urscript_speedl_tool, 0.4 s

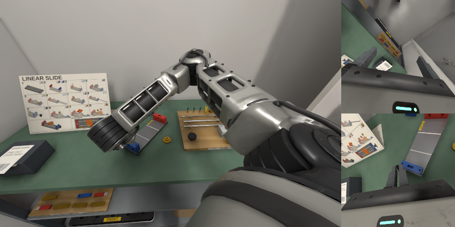R -194 326 311, -29 70 66, 95 29 11, 7. L -451 146 13, 0 100 0, -73 0 -68, 110. Base. Head -43 36. Camera 447, 0 59 81, 100 0 0

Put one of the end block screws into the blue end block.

speedl(in_tool([0.043, -0.011, 0.083, -0.20, 0.40, -0.72]), a=5) # right
rq_move(255) # right
speedl(in_tool([0.000, 0.000, 0.000, 0.00, 0.00, 0.00]), a=5) # left
rq_move(0) # left
set_base([0.000, 0.000, 0.000])
set_head([0.00, 0.00])
